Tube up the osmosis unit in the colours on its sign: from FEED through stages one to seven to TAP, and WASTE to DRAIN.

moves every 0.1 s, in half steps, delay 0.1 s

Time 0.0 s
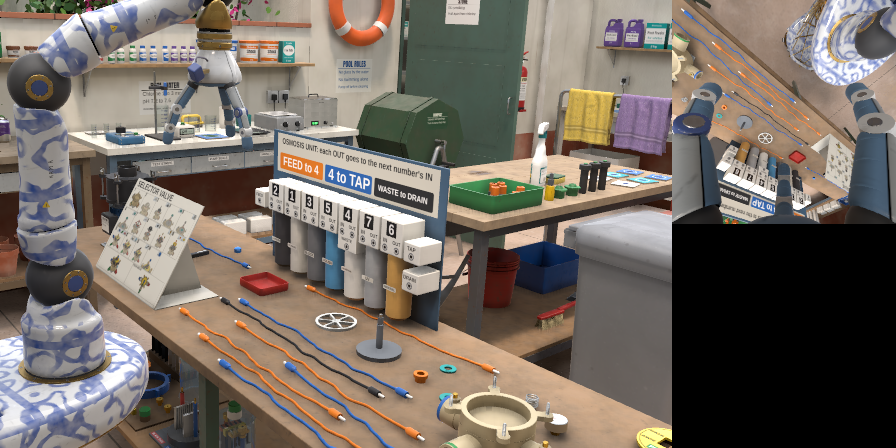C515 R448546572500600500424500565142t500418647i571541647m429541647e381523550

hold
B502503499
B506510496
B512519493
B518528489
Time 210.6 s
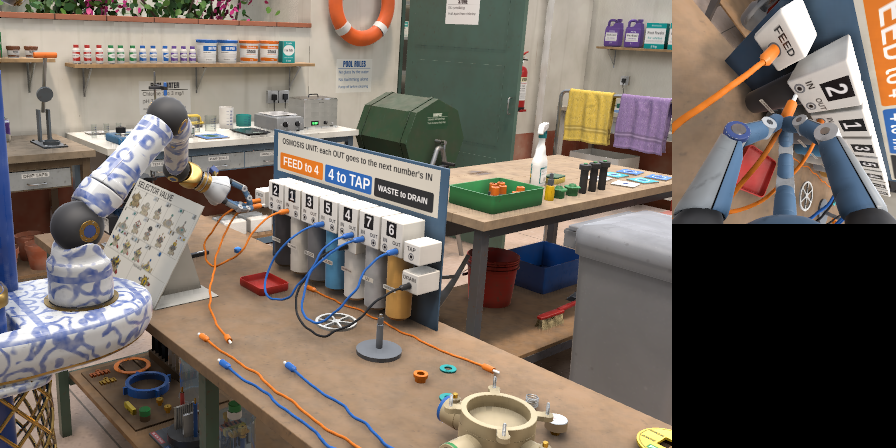C515 R437629783575550543565457437000t500491647i504502644m492508647e401553688

R510498507496504506500
R517498513493508510500
R519498513495508508500
R515498509498504504500
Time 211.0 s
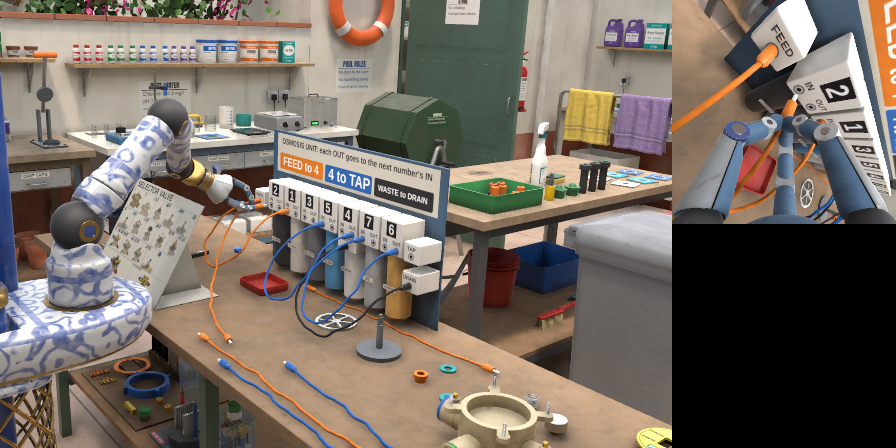C515 R439629785574555539564458436000t500491647i504502644m492508647e401555690

R511498509
R511498509
R511500509
R512498507
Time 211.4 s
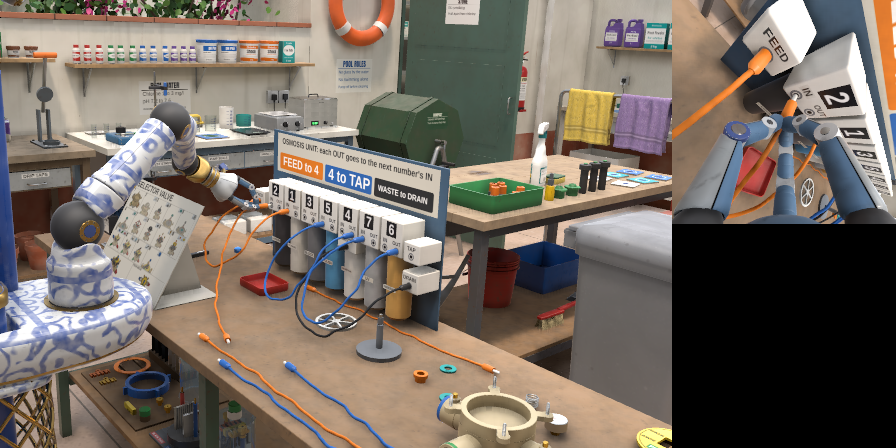C515 R442629787574556538564458436000t500491647i504502644m492508647e402556691

R510498507
R514498507t500505498i498499499m507493496
R517500509t500507497i497498498m509493495
R518500507t500508496i496497497m510494494
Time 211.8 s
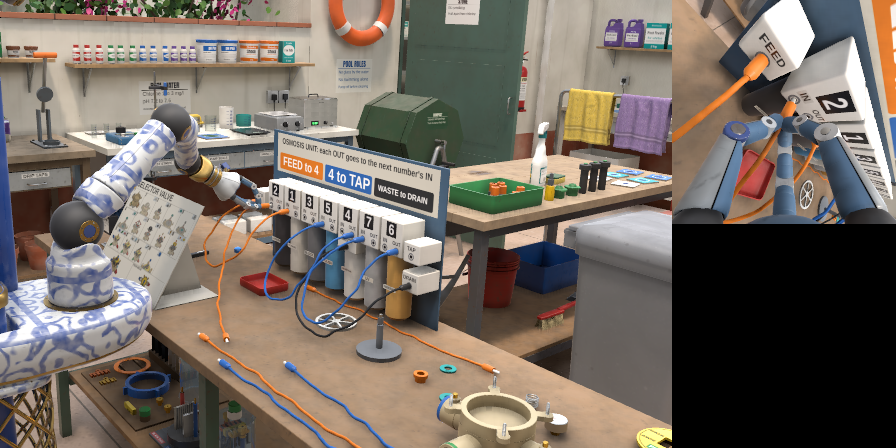C515 R443629788574556538564458436001t500490647i503503644m490505647e402557691

R516500507t500507497i498498499m510496495
R508500503
R500500500i498498499
R496502496
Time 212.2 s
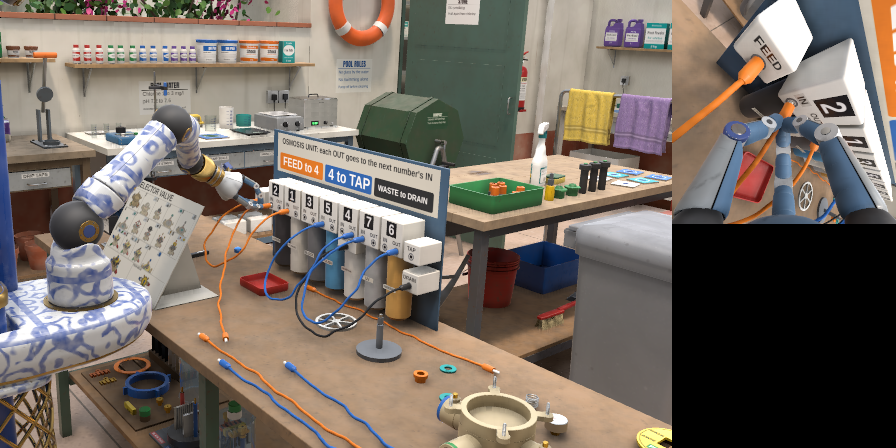C515 R444629788574556538564458436000t500491647i503503644m490505647e403557692

R494500496
hold
Rt500506497i498498499m509496496
Ri497497498m510495495
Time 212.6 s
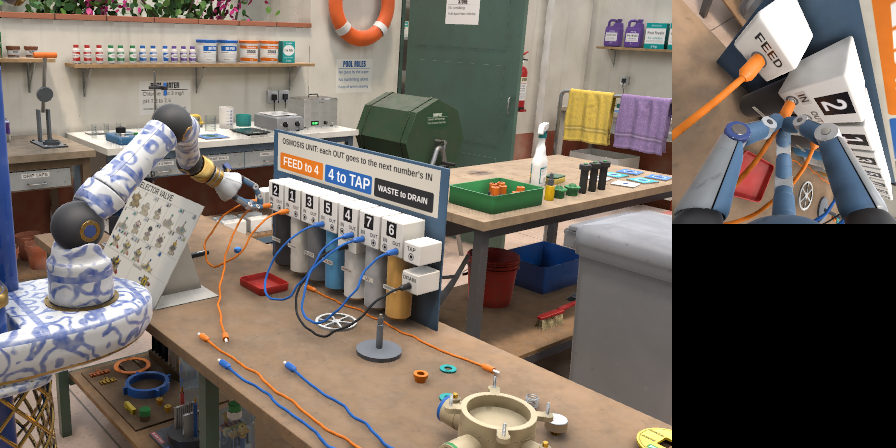C515 R444629788574556538564458436000t500491647i504503645m490505647e403557691

hold
R500500500i498498498m509495495
R500500500502494498500t500501498i502500500m504498497
R502500500502488496500t500494499i509504502m497503499
R504500498504486494500t500490499i513506502m493505499
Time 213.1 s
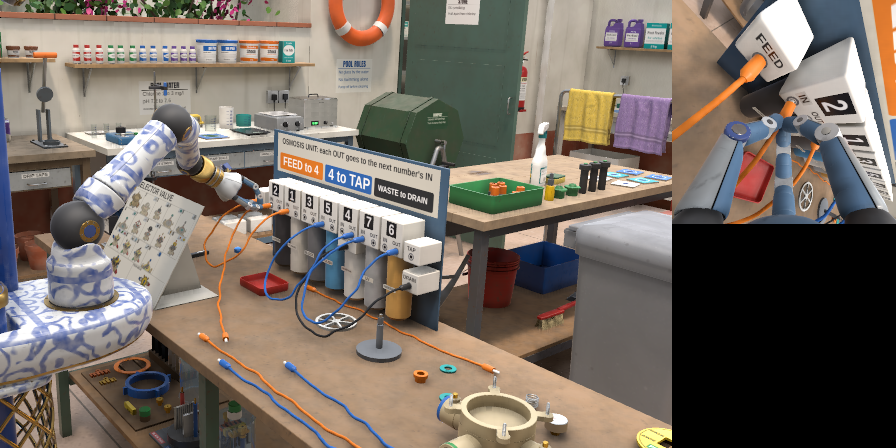C515 R444629788574554540566458437002t500490647i505503644m490505647e403556690

R506504498504484494500t500490501i511506502m493505500
R506506498504484494500t500494501
R504508498502484494500t500498500m498501500
R502510496502488496500
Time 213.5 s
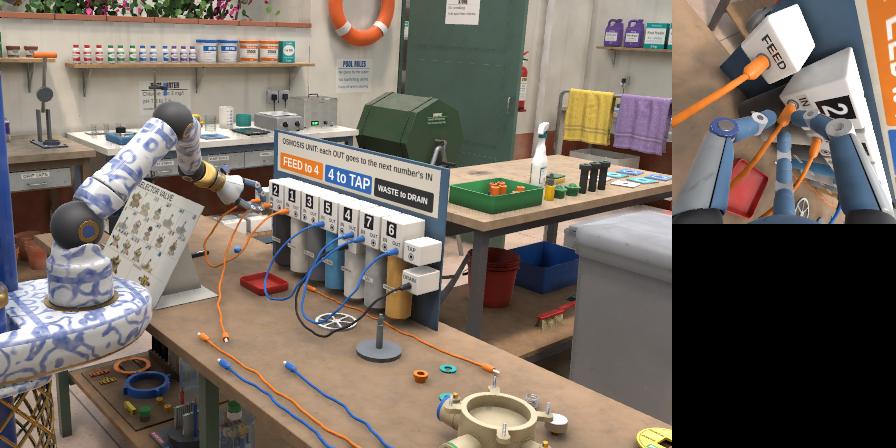C515 R445630788571550550571457444023t500480647i516509647m483510647e404555687

R500510496502492498500
hold
R498500500500498500500
hold
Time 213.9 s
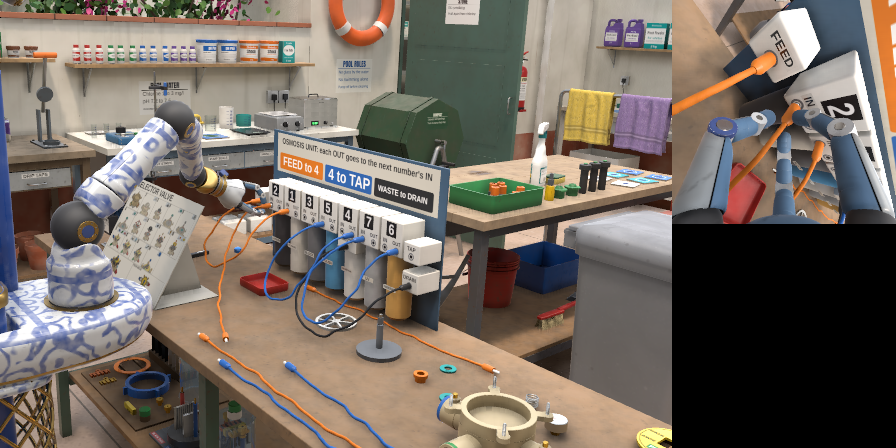C515 R445631788569548554573456447023t500480646i517510647m483510646e405555686

hold
R502500502t500503500i496498500m503498500
Rt500504500i495497500m504498500
R502500502t500504500i495497500m504498500
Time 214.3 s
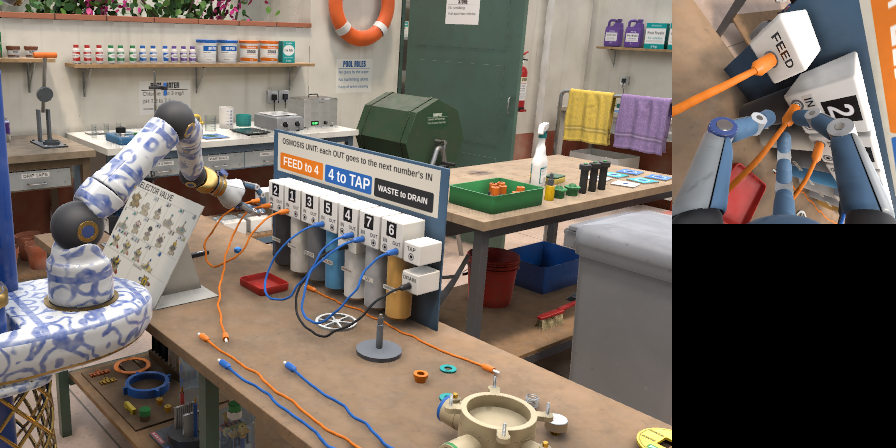C515 R445631788568549554573456447020t500482646i515509647m484509646e405555687

Rt500504500i499499499m504498500
R502500502t500504500i500500499m504497500
Rt500504500m504497500
R500498502t500504500m500499500
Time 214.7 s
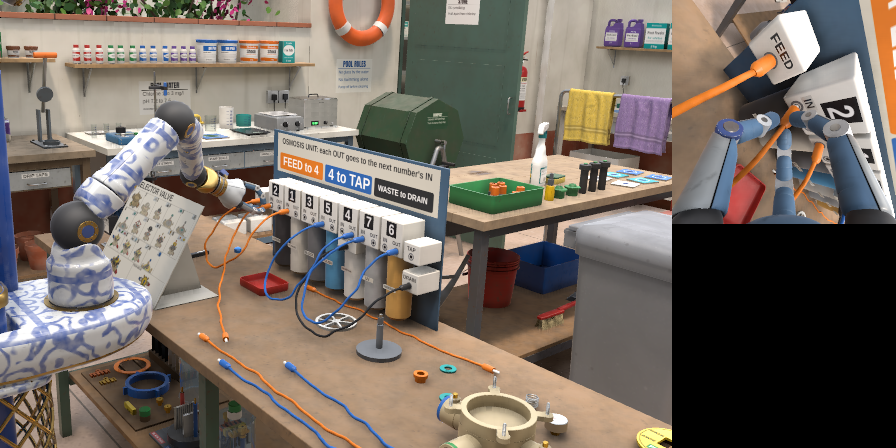C515 R445631789568549554573456447012t500487646i514508646m489506647e405555687

R502496502t500504500m500501500
R504494502t500505500
Rt500507496i491495495m511494494
R508498503t500514492i481489489m522487487
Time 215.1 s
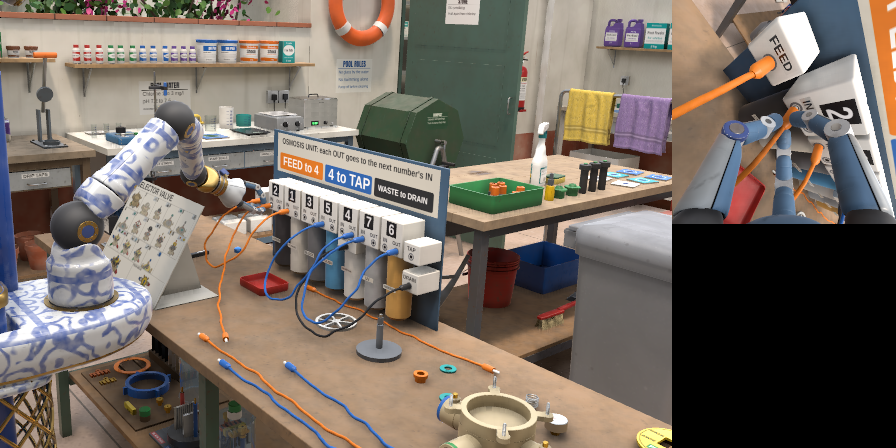C515 R445630789568549554573456447010t500491647i513508646m488507647e405555687

R514500505t500520487i475485482m529483479
R516500507
R519502509i476487483
R523502512t500519488
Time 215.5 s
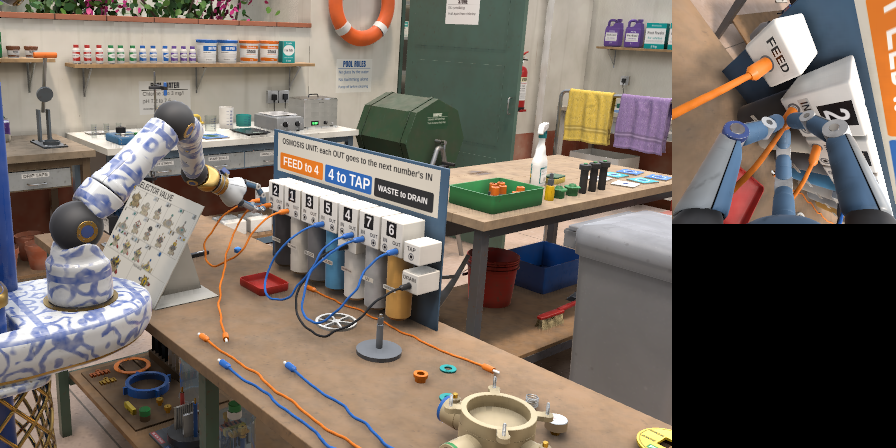C515 R446630789568549555573456448007t500491646i511506645m489505647e405555687

R527504512
R529504512
R531506514e514518505
R531504512e514518505
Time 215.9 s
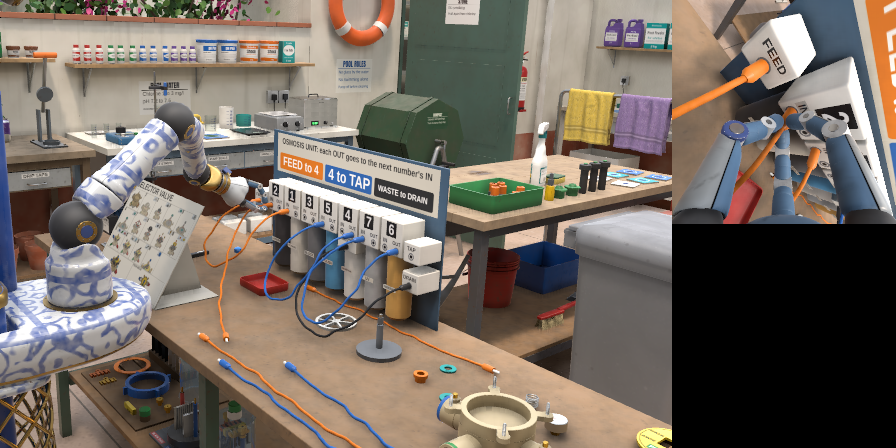C515 R447630790568549555573456448007t500490646i510505644m488504647e406556687

R535506515e512516507
R535506515e510514507
hold
hold
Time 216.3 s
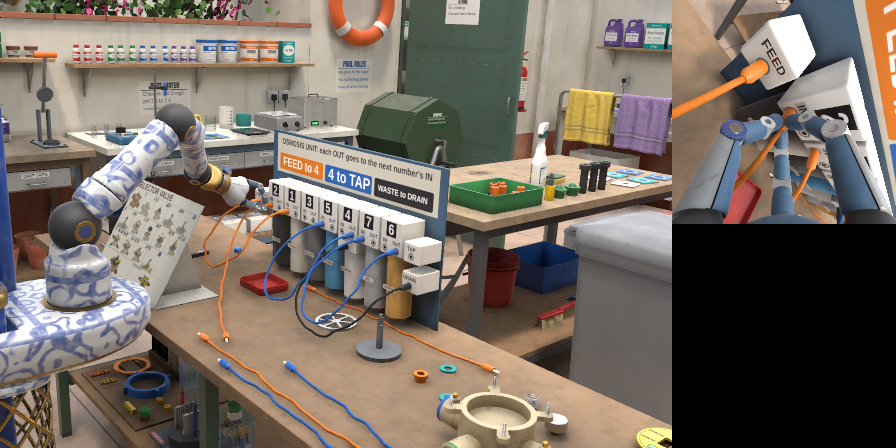C515 R447630790568549555574457448007t500490646i509505643m487503646e407556687

R518506507
R504506500i479488486m529487480
R498504498t500514492i484492490m523491486
R494502496t500502498i495498498m509499496
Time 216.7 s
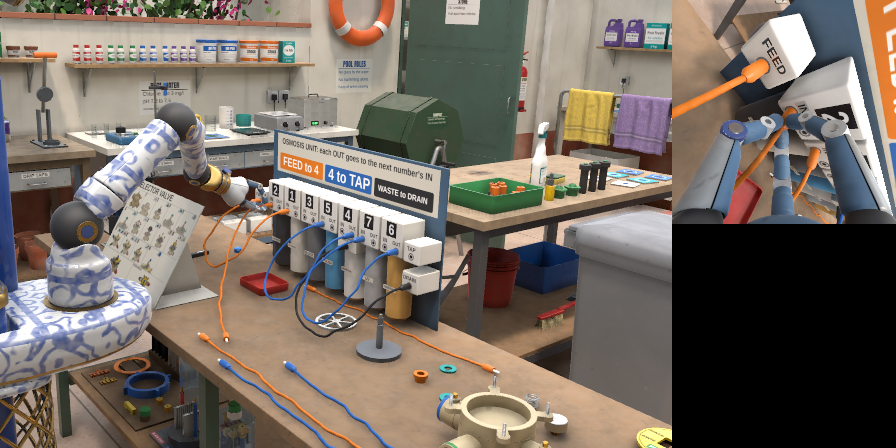C515 R447630790568548555573456447007t500490646i510505645m488503647e406556687

R492496493t500494501i504503502m499504500
R491486489500502500500t500493501i505504502m497505500
R485472483500504500500t500493501m496505500
R482464475498508502500t500497500m497502500
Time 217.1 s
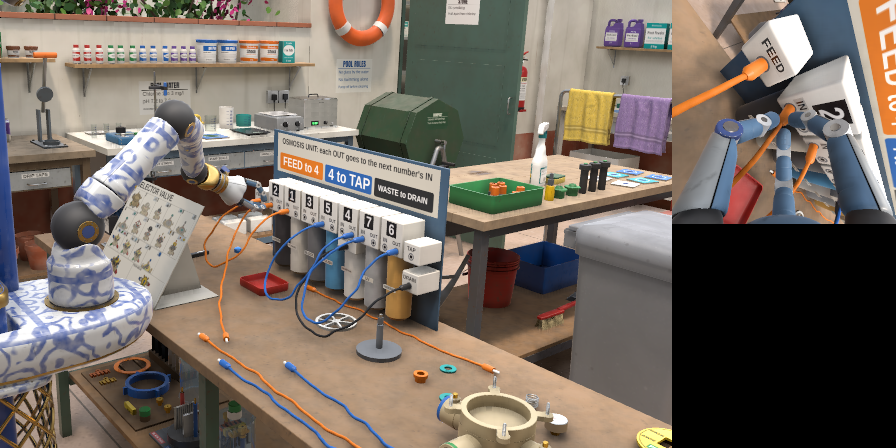C515 R445627788569548554572456446017t500483647i514508646m486508646e405553685

R483454457496520504500i501500500
R487452437495530508500t500501500
R492460417495542510500
R501468404495550512500
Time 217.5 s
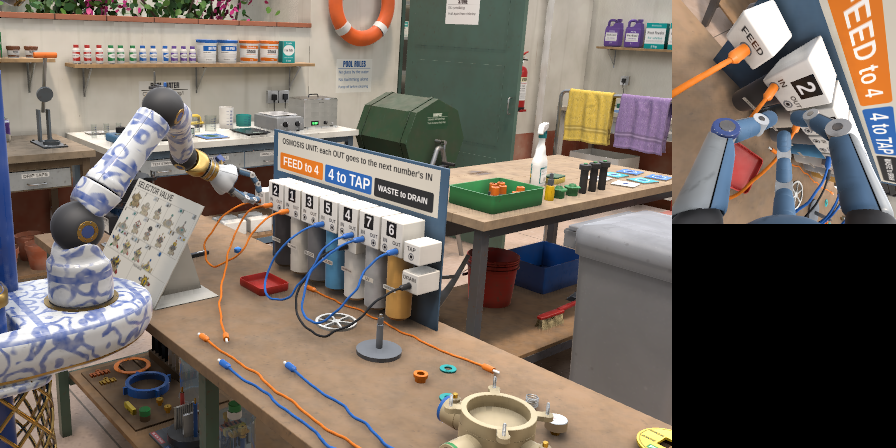C515 R442618775576553538562458434019t500483647i515508647m485509646e398545680

R508478396495554512500
R512486393495554512500e494482477
R516496393497554512500
R520502391497556512500
